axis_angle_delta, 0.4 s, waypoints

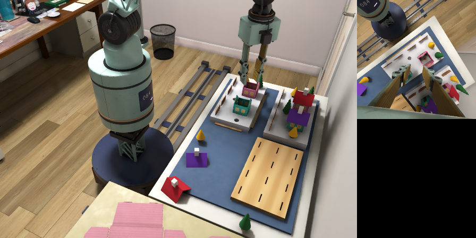R 608 36 958, 0 2 -100, 68 73 1, 45. Camera 808 -1013 1629, -33 68 -66, 90 44 0

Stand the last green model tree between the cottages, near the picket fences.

position: 4.7 -15.8 -0.1; rotation: -0.17 -0.06 -0.98 5.1
